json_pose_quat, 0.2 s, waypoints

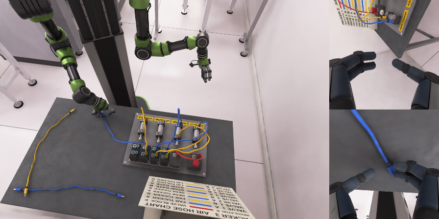R 253 -144 15, 0 0 -100, -36 -93 0, 36, tips 0 -27 130, 12 26 131, -12 26 131. L 383 480 216, 87 -17 -47, -43 21 -88, 31, tips 0 24 129, 12 -24 130, -12 -24 130. Base. Camera 925 -40 1073, -46 22 -86, 39 92 2
{"right": {"position": [0.253, -0.144, 0.015], "rotation": [0.001, 0.983, -0.181, 0.002], "gripper": 0.036, "thumb": [0.000, -0.027, 0.130], "index": [0.012, 0.026, 0.131], "middle": [-0.012, 0.026, 0.131]}, "left": {"position": [0.383, 0.480, 0.216], "rotation": [0.352, -0.504, 0.694, -0.376], "gripper": 0.031, "thumb": [0.000, 0.024, 0.129], "index": [0.012, -0.024, 0.130], "middle": [-0.012, -0.024, 0.130]}, "base": [0.000, 0.000, 0.000]}

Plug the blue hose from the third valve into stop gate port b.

{"right": {"position": [0.255, -0.149, 0.033], "rotation": [0.001, 0.999, -0.036, 0.002], "gripper": 0.029, "thumb": [0.000, -0.022, 0.127], "index": [0.012, 0.022, 0.130], "middle": [-0.012, 0.023, 0.130]}, "left": {"position": [0.383, 0.479, 0.216], "rotation": [0.350, -0.505, 0.694, -0.374], "thumb": [0.000, 0.024, 0.130]}}
